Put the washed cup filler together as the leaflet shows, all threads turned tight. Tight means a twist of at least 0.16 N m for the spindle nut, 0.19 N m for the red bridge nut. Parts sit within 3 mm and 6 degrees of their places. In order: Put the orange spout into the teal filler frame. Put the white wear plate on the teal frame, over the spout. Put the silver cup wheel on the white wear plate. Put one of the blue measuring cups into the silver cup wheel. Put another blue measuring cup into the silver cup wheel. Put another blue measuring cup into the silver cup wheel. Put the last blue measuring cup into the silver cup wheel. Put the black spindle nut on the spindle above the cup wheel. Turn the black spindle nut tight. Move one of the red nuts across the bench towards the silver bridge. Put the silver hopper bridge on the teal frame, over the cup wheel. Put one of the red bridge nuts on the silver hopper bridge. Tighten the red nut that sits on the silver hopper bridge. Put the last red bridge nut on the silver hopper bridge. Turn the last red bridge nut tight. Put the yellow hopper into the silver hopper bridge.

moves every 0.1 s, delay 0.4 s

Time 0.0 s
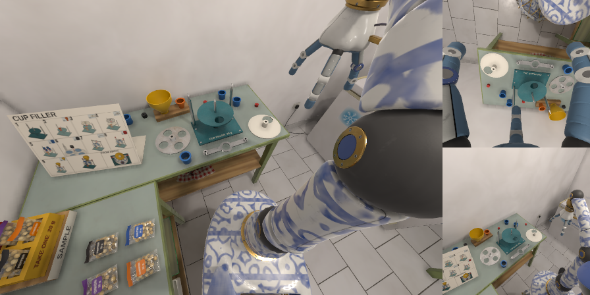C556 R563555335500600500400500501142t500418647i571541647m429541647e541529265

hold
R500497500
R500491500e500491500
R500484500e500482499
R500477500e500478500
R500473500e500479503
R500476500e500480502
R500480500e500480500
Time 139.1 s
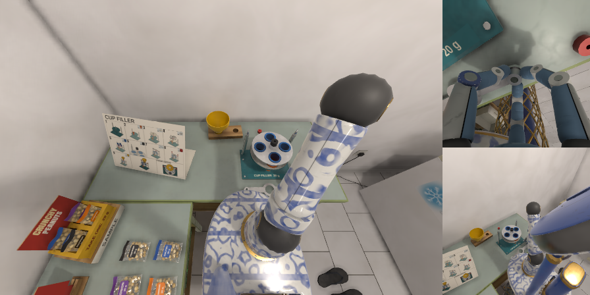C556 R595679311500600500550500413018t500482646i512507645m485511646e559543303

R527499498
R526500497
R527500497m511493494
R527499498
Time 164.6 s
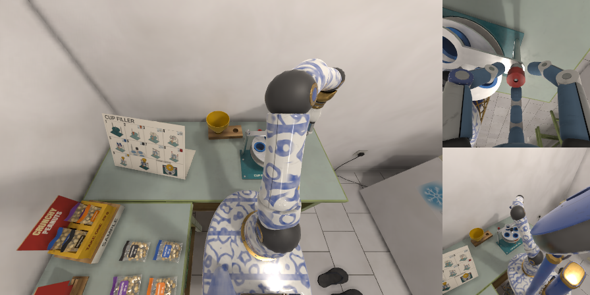C556 R594633366500600500600500499038t500473646i523514647m477514647e537547312

R500500500501441500500
R500500500501441500500
R500499500500441500500e508497495
R500500500500442500500
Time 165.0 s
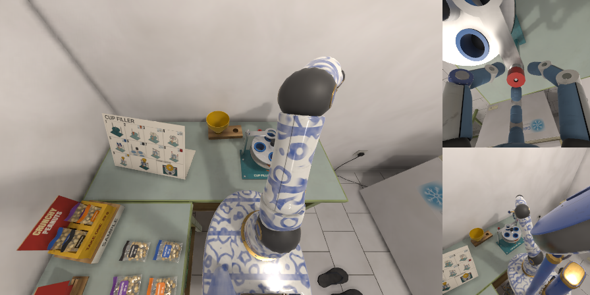C556 R594633366500600500563500577038t500473646i523514647m477514647e542544308

R499500500501441500500
R500499499501441500500
R500499499501441500500
R500500501500442500500
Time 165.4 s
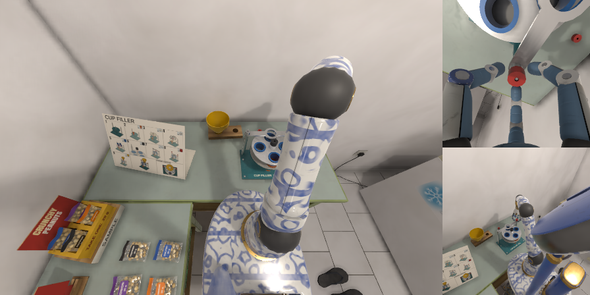C556 R594633366500600500479500598038t500473646i523514647m477514647e547542306

R500500501500441500500
R500500500501441500500t500502501i497498500m503498500
R500499499501442500500t500507501i492495500m507496500
R500499499501445500500t500511500i489493500m511494500e504499497
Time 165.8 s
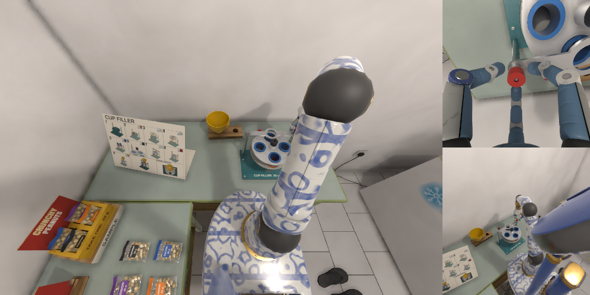C556 R594633366500600500411500545038t500473646i523514647m477514647e551541303

R500500500500466500500t500513500i490494500m511494500
R500500500500492500500t500504499i495497498m505497498
R500501500500523500500t500507496i490494493m510495494
R500502500500548500500t500511492i484490488m516491489
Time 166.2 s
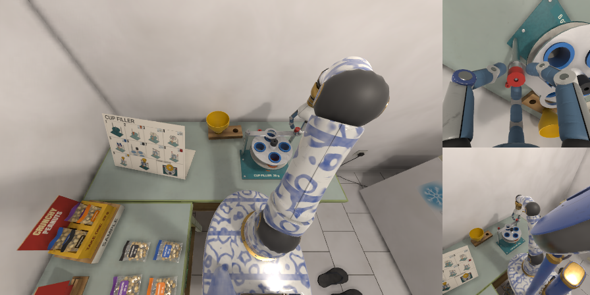C556 R594633366500600500409500460025t500479647i517510647m482511647e554541301

R500501500499558500500t500512493i483491490
R500500500499559500500i483492491
R500499500499559500500i483493491m514490492
R500499500500559500500m513490492
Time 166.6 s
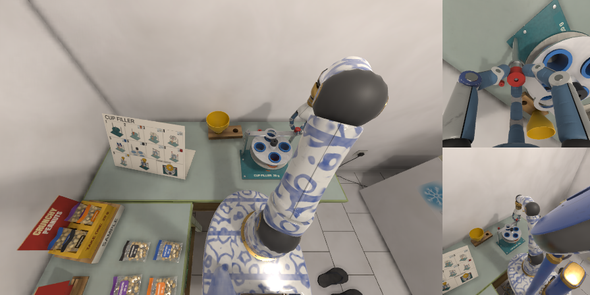C556 R594633366500600500400500496021t500482646i516508646m485510646e553541301

R500500500500559500500
R500500500499559500500e489503507
R500500500499559500500
R500500500499559500500
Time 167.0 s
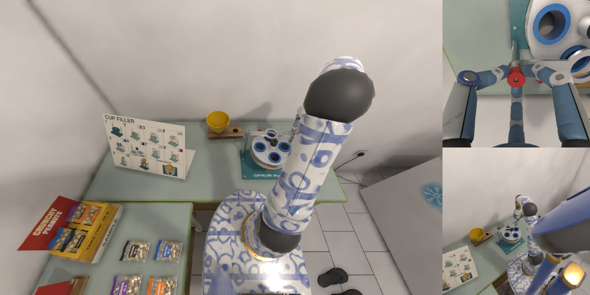C556 R594633366500600500435500576021t500482646i516508646m484510646e550541303

R500500500499560500500
R500500500499559500500e488505508
R500500500500559500500
R500500500500559500500
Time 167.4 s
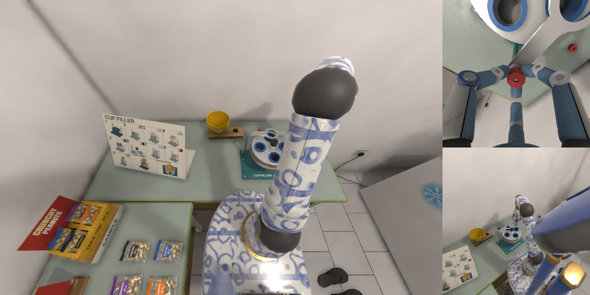C556 R594633366500600500508500600021t500482646i516508646m484509646e546542306

R501500499499559500500
R500500499499559500500e486508511
R500500500499559500500i483494492
R500500500499559500500
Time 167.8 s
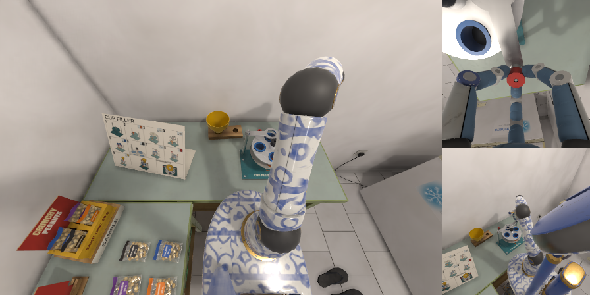C556 R594633366500600500583500556021t500482646i516508646m484509646e541544310

R501501500499559500500
R500501499499559500500
R500501499499559500500e485513512
R500501499499559500500
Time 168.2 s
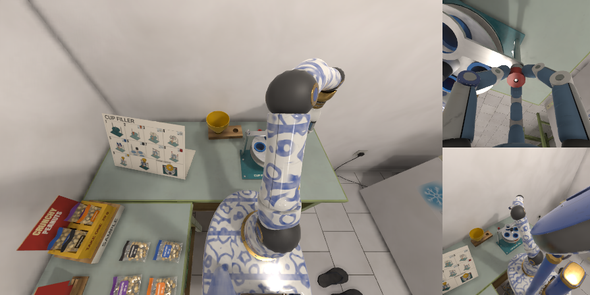C556 R594633366500600500595500469021t500482646i516509646m484509646e535548314

R500501500499559500500
R500501500499559500500
R500501500499559500500e487517514
R500501500499555500500t500509496i488495494m511493494
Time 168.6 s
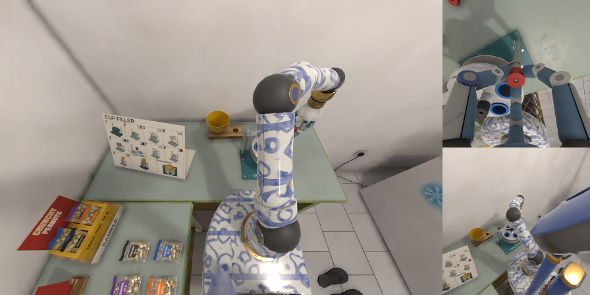C556 R594633366499600500536500407021t500481646i515509646m484509646e529553319

R501501500499534500500t500503499i496498498m504498498
Rt500499500i501500500m499500500
Rt500498500m499500500
R500501500500500500500t500498500i501501500m499500500
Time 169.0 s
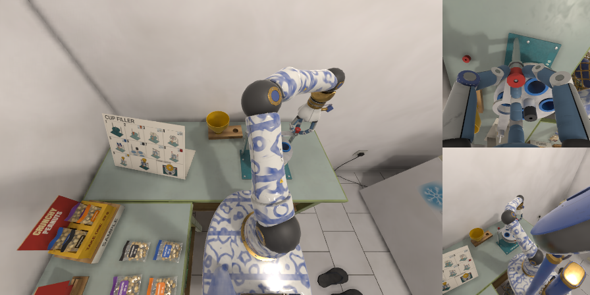C556 R594633366500600500451500413021t500482646i515509646m484509646e524560325

Rt500497500i502501500m498501500
R500500500t500495500i506503500m496502500
Rt500495500i506503500m495503500
Rm497502500
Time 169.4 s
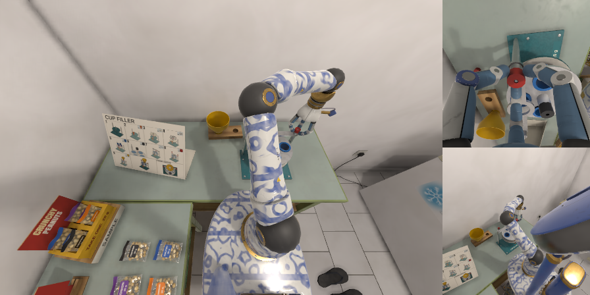C556 R594633366500600500442500419025t500480646i517510646m481510646e524561325

hold
Rt500499500
hold
hold
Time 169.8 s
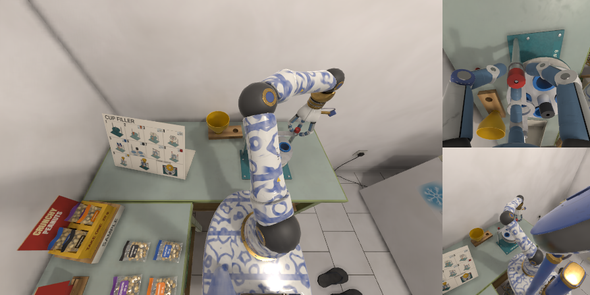C556 R594633366500600500442500419036t500474646i523513646m477513646e524561325

R500499500500475500500
R500499500501450500500
R500499499501441500500
R500499499501441500500e510486488
R499499500501441500500
R499499500501441500500
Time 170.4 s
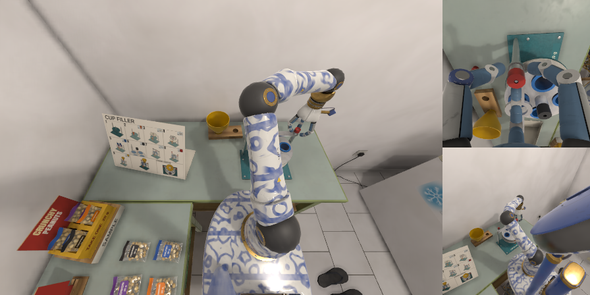C556 R594633366500600499465499406037t500474646i523513646m477513646e526558323

R500499500501441500500
R501499500501442500500
R500500500501442500500
R500500500501441500500e510492491
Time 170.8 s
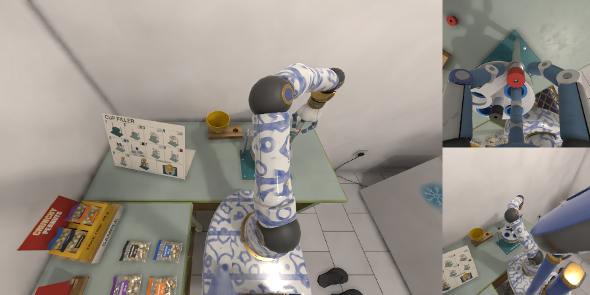C556 R594633366500600500552500415037t500474646i523513646m477513646e531551317

R500499500501441500500
R499499500501441500500
R500499500501442500500
R500499500500441500500
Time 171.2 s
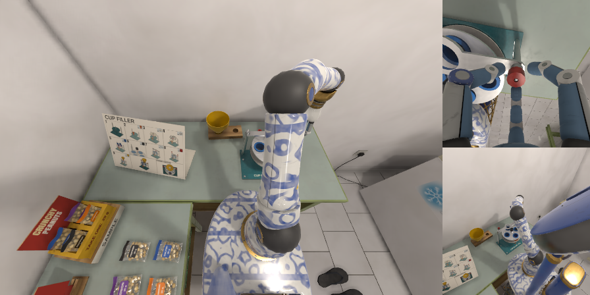C556 R594633366500600500599500487037t500474646i523513646m477513646e537547313

R500500500500441500500
R500500500501442500500
R500499499501441500500
R500499499501441500500e508498495
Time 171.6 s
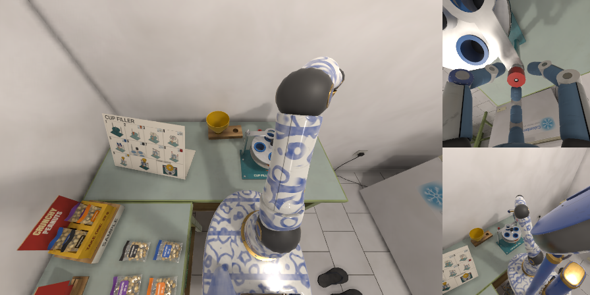C556 R594633366500600500572500570037t500474646i523513646m477513646e542544308

R500500500500442500500
R500500500500442500500
R500500500501441500500
R500500500501441500500
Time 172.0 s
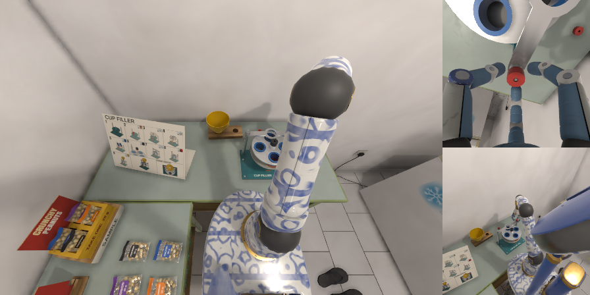C556 R593633366500600500478500598037t500474646i523513646m477513646e547542305

R500499500500441500500
R500499500500441500500t500501500i498499500m502499500
R500500500501441500500t500507500i493496500m507496500
R500500500501446500500t500510500i490495500m510494500
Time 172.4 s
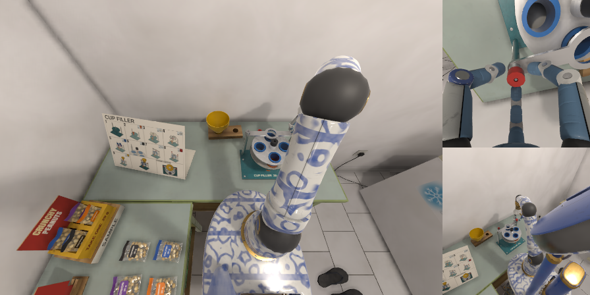C556 R593633366500600500410500544037t500474646i523513646m477513646e551541303

R500500500500466500500t500511500i490494500m510494500
R500500500500492500500t500501500i499500499m501499499
R500500500500523500500t500503497i495496496m507497495
R500501500500547500500t500508495i489493492m513493492e491501505
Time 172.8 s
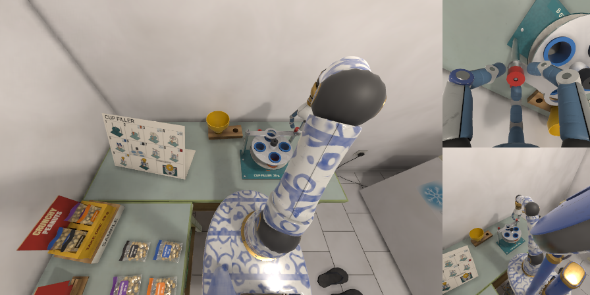C556 R594633366500600500405500469030t500477646i520511647m481511646e555540300

R500500500500557500500t500511494i485492491m515491491
R500499500499560500500i486493492m513491492
R500499499499559500500i486494493m512491493
R500499499500559500500
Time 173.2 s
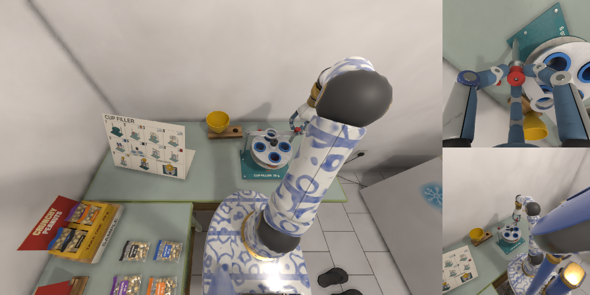C556 R594633366500600500403500474022t500480646i517509646m484510646e554541301

R500499499500559500500
R500500500499559500500e489503508
R500500500499559501500
R500499500499559500500
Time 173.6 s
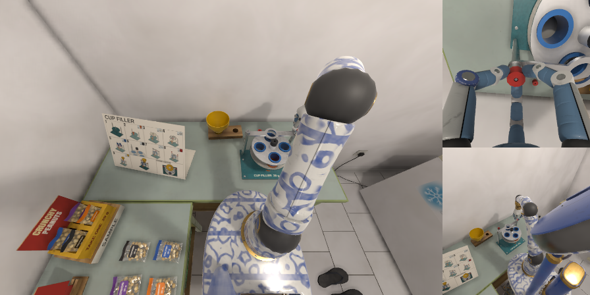C556 R594633366500600500419500559021t500481645i516509645m485510645e550541303

R500500499499559500500
R500500499500559500500e487504508
R500500499500559500500
R499500500499560500500
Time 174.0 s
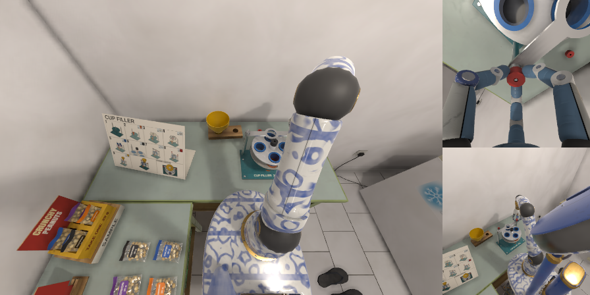C556 R594633366500600500497500600021t500481645i516509645m485509645e546543306

R500500500499559500500m512490493
R500500500499559500500
R500500500499559500500
R500500500499559500500e485510511
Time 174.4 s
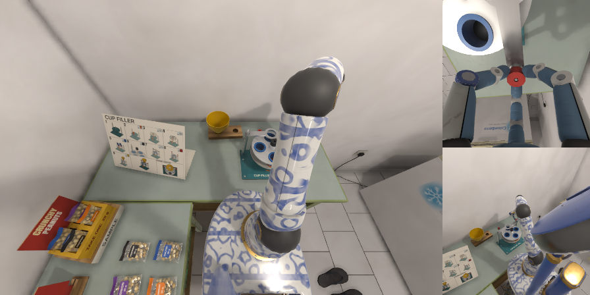C556 R594633366500600500576500565021t500481645i516509645m485510645e540545310

R499500500500558500500
R500500500500559500500
R500501500499560500500
R500501500499559500500e486515514
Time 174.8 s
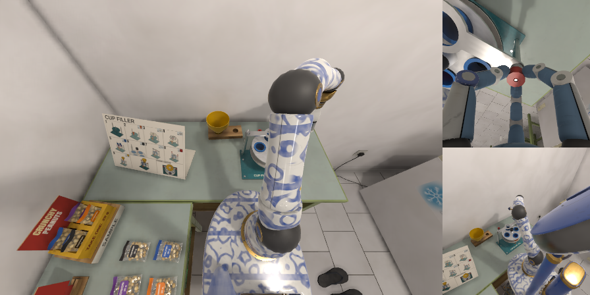C556 R594633366500600499595500470021t500481645i516509645m484509645e535548314

R500501500499559500500
R500501500499559500500
R500501500499559500500
R500501500499555500500t500507497i491495496m510493495
